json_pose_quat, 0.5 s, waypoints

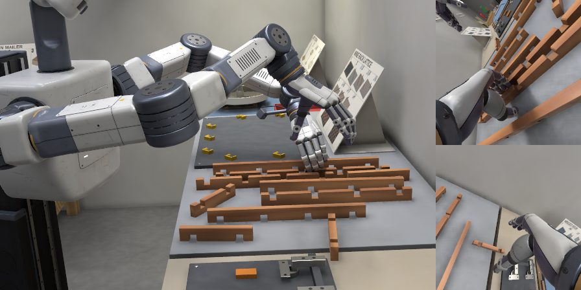R 618 92 232, 0 0 -100, 100 0 0, 96, tips 15 -12 123, 21 106 124, 4 106 125, -13 107 122, -28 104 102. L 530 448 38, 29 -3 -96, -26 96 -11, 51, tips 15 -14 124, 21 -80 126, 4 -80 125, -12 -81 122, -27 -83 109. Base. Camera 807 -1104 598, -32 90 -30, 95 32 -6
{"right": {"position": [0.618, 0.092, 0.232], "rotation": [0.000, 0.707, 0.707, 0.000], "gripper": 0.096, "thumb": [0.015, -0.012, 0.123], "index": [0.021, 0.106, 0.124], "middle": [0.004, 0.106, 0.125], "ring": [-0.013, 0.107, 0.122], "little": [-0.028, 0.104, 0.102]}, "left": {"position": [0.530, 0.448, 0.038], "rotation": [0.145, -0.137, 0.979, -0.037], "gripper": 0.051, "thumb": [0.015, -0.014, 0.124], "index": [0.021, -0.080, 0.126], "middle": [0.004, -0.080, 0.125], "ring": [-0.012, -0.081, 0.122], "little": [-0.027, -0.083, 0.109]}, "base": [0.000, 0.000, 0.000]}

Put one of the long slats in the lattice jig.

{"right": {"position": [0.618, 0.092, 0.233]}, "left": {"position": [0.530, 0.448, 0.028], "gripper": 0.052, "index": [0.021, -0.081, 0.125]}}
